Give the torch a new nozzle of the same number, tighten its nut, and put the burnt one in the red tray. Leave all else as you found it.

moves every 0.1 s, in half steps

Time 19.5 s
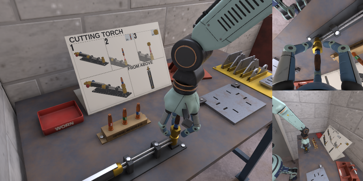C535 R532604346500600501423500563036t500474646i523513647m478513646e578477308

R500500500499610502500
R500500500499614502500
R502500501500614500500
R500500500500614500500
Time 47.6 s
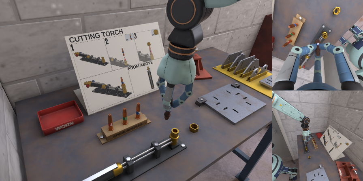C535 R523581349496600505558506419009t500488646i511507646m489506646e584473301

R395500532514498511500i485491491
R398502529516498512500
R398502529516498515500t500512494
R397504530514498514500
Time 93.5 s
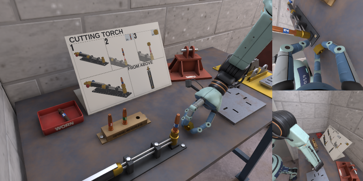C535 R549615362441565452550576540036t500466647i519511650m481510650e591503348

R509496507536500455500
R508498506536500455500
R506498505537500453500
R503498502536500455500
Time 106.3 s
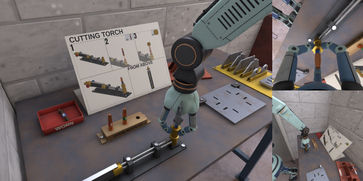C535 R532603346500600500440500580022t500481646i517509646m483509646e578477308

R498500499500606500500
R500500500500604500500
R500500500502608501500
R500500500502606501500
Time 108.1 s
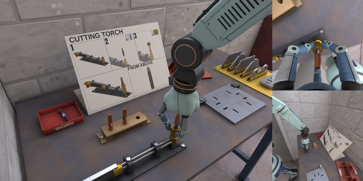C535 R532603346500600500593500463023t500481646i517510646m483509646e578477308

R500504500500490500500t500499500i501500500m499500500
R500504500500464500500t500497500i502501500m497501500
R500502500500436500500t500495500i504502500m496502500
R500500500500414500500t500494500i505502500m495504500
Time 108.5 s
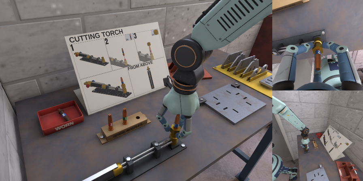C535 R532604346500600500599500489029t500478646i519512646m480510646e578477309

R500500500500398500500i505502500
R500500500500392500500i503501500m499502500
R500500500500392500500i501501500
R500500500500388500500
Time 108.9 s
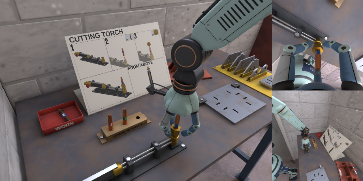C535 R532604346500600500577500563037t500474646i523513646m477513646e578477309

R500500500500388500500
R500500500500388500500
R500500500500390500500
R500500500500392500500
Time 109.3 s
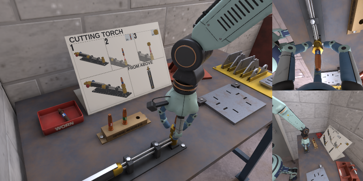C535 R532604346500600500504500600037t500473646i523514646m477513646e578477309

R500500500500390500500
R500500500500390500500
R500500500501388498500
R500500500501388498500
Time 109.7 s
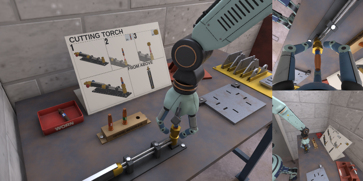C535 R532604346500600501428500570037t500473646i523514646m477513646e578477309

R500500500500390500500
R500500500500392500500
R500500500500392500500
R500500500500388500500
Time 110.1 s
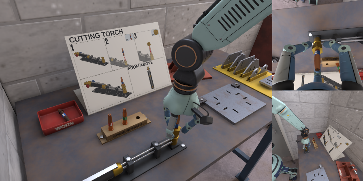C535 R532604346499600500400500494037t500473646i523514646m477513646e578477309

R500500500501390498500
R500500500501388498500
R500500500500392500500
R500500500500392500500
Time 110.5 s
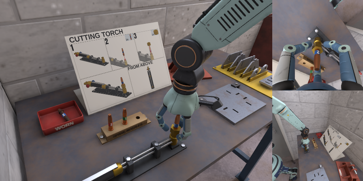C535 R532604346500600500438500421037t500473646i523514646m477513646e578477309

R500500500500392500500
R500500500500390500500
R500500500501396498500
R500500500501436498500
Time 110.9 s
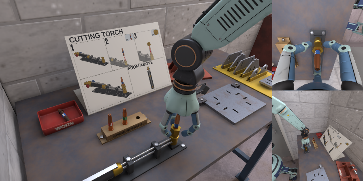C535 R532604346500600500515500401037t500473646i523514646m477513646e578477309

R500500500500478500500
hold
hold
R500500500500502500500t500505500i496497500m504498500
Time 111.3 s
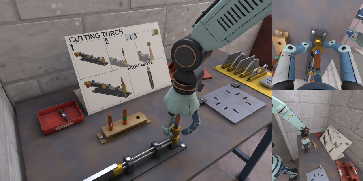C535 R532604346500600500524500403037t500473646i523514646m477513646e578477309

Rt500501500i499499500m501499500
R500500500500502500500t500504499i494496498m506497498
R500500500500508500500t500504500i496498500m503498500
R500500500500530500500
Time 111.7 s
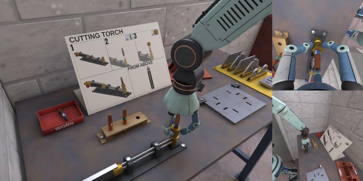C535 R532604346500600500521500402027t500478646i519511645m482511645e578477309

R500500500500556500500t500503501i498499501m501499501
R500500500500582500500t500499501i497498501m503498501
R500500500500602500500t500501500i499500500m501499500
R500500500500610500500t500505498i494497497m505497498
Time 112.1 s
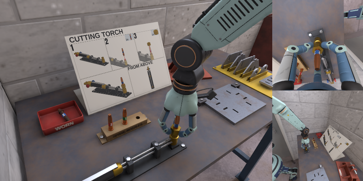C535 R532604346500600500464500407026t500479647i518510647m482511647e578477309

R500500500500612500500t500510496i489495494m509494495
R500500500500612500500t500512495i486493493m512492493
R500500500500610500500m512492493
R500500500500612500500
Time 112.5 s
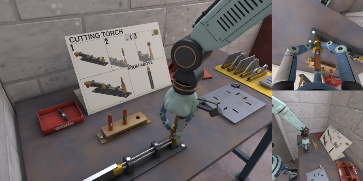C535 R532604346500600500406500466023t500481646i517509646m483510646e578477309

R500500500500612500500
R500500500500610500500
R500500500499612502500
R500500500500610503500
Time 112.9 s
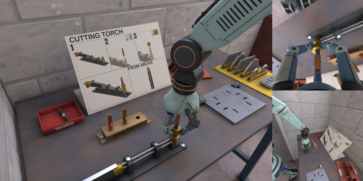C535 R532604346500600500413500549023t500481646i517509646m483510646e578477309

R500500500500610500500
R500500500500612500500
R500500500500614500500
R500498500500612500500
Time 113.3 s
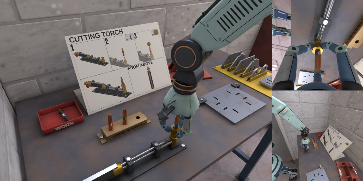C535 R532604346500600500478500598023t500481646i517509646m483510646e578477309

R500500500500614500500
R500500500500612500500
R500498500500610500500
R500500500500612500500
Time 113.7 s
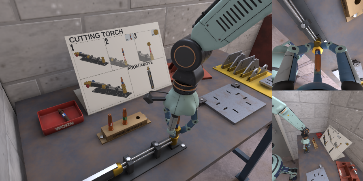C535 R532604346500600500560500580023t500481646i517509646m483510646e578477309

R500500500502610501500
R500498500500612500500
R500500500500610500500
R500500500500614500500
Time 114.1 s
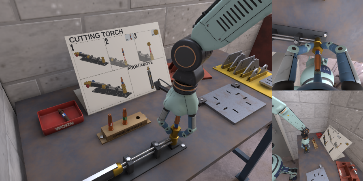C535 R532604346500600500598500520023t500481646i517509646m483510646e578477309

R500498500500606500500
R500500500500564500500
R500500500500524500500
Rt500508496i490495495m509493495
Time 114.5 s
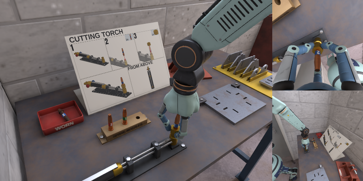C535 R532604346500600500591500459023t500481646i517509646m483510646e578477309

Rt500507497i492496496m507494496
Rt500505497i494497497m505495497
R498498499500496500500t500502499i498499499m502499499
R498498499500488500500t500499500i501500500m500501500
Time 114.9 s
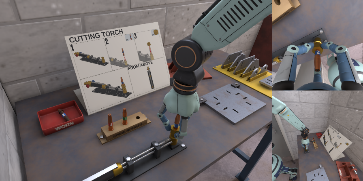C535 R532604346500600500592500460024t500480646i517510646m482510646e578477309

R500500500500464500500t500497500i502501500m498502500
R500500500500436500500t500495500i504502500m496503500
R500500500500410500500t500494500i505502500m495503500
R500500500501394498500i504502500m497502500
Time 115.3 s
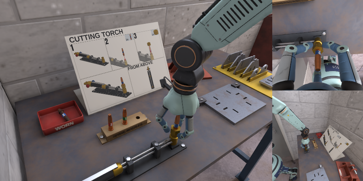C535 R532604346500600500600500504033t500475646i521512646m479512646e578477309

R500500500500388500500
R500500500500386500500m499500500
R502500501500384500500
R500500500500386500500
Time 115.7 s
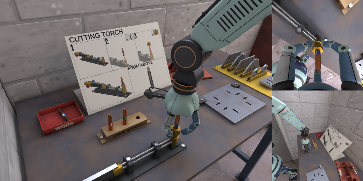C535 R532604346500600500561500579037t500473646i523513646m477513646e578477309

R500500500500386500500
R500500500500384500500
R500500500500386500500
R500500500500386500500
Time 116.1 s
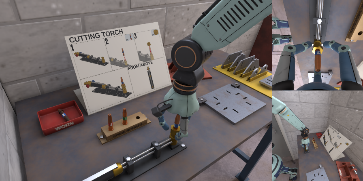C535 R532604346500600500479500598037t500473646i523513646m477513646e578477309

R500500500500384500500
R500500500500386500500
R500500500501386498500
R500500500501386498500
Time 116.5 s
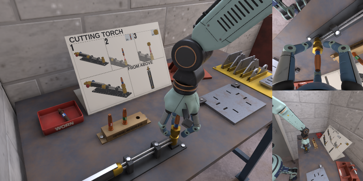C535 R532604346500600500417500555037t500473646i523513646m477513646e578477309

R500500500500384500500
R500500500500382500500
R500500500500384500500
R500500500501384498500
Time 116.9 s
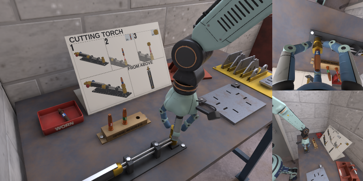C535 R532604346500600500408500462037t500473646i523513646m477513646e578477309

R500500500501384498500
R500500500500384500500
R500500500500384500500
R500500500500384500500
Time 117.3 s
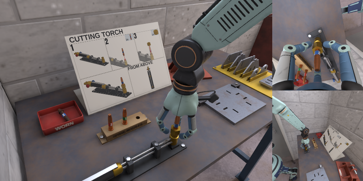C535 R532604346500600500461500408037t500473646i523513646m477513646e578477309

R500500500500386500500
R500500500500390500500
R500500500501432498500
hold
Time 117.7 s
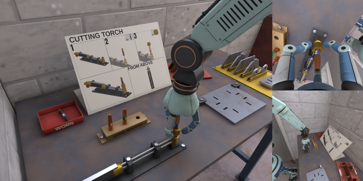C535 R532604346500600500542500409037t500473646i523513646m477513646e578477309

R500500500500498500500
hold
hold
Rt500505500i495498500m504498500
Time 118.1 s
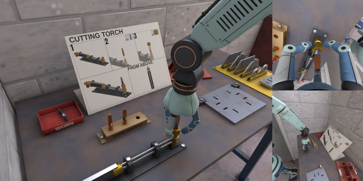C535 R532604346500600500543500410037t500473646i523513646m477513646e578477309

R500500500500502500500t500501500i498499500m501499500
Rt500504499i494496498m506497498
R500500500500508500500t500504500i496498500m503498500
R500500500500530500500
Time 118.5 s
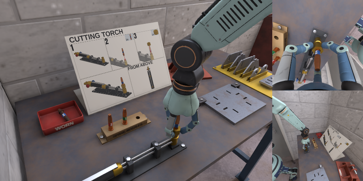C535 R532604346500600500537500407027t500478646i518510646m482511646e578477309

R500500500500556500500t500503501i502501501m502499501
R500500500500584500500t500504501m503499501
R500500500500606500500t500499500m504498500
R500500500500614500500t500504498i493497498m504497498
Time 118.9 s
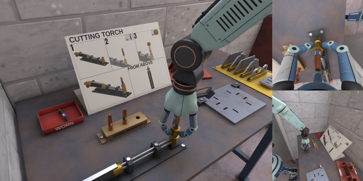C535 R532604346500600500471500404027t500479647i520511647m483511647e578477309

R501500498500614500500t500508496i488493495m508493495
R501500498500618500500t500512495i485491493m511491493
R500500500500618500500i487492494m512492493
R500500500500616500500t500511495
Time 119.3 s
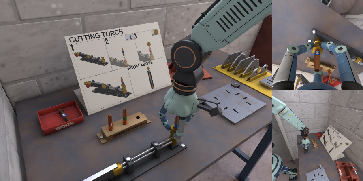C535 R532604346500600500407500462023t500480647i517510646m483509646e578477309

R500500500500616500500i489493494
R500500500500616500500
R500500500499616502500
R500500500500616503500
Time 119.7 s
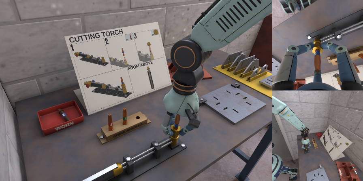C535 R532604346500600500412500548023t500480646i517510646m483509646e578477309

R500500500500614500500
R500500500500616500500
R500500500500618500500i489491494m512492493
R500498500500616500500
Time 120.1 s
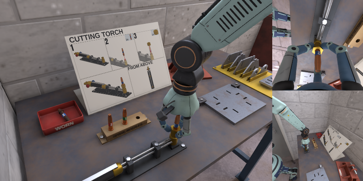C535 R532605346500600500471500596023t500480646i517510646m483510646e578477309

R500500500500614500500
R498500499500616500500
R498498499500618500500
R500500500500616500500
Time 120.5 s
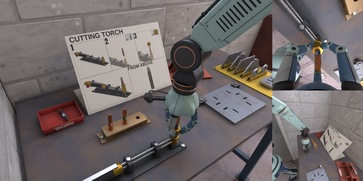C535 R532605346500600500564500577023t500480646i517510646m483510646e578478309

R500500500502614501500i490491494m511491493
R498498499502616501500
R498498499500618500500
R500500500500618500500
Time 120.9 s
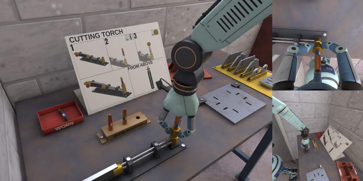C535 R532605346500600500600500499023t500480646i517509646m483509646e578477309

R500500500500608500500
R500498500500566500500
R499498502500524500500
Rt500509496i492494496m508492495
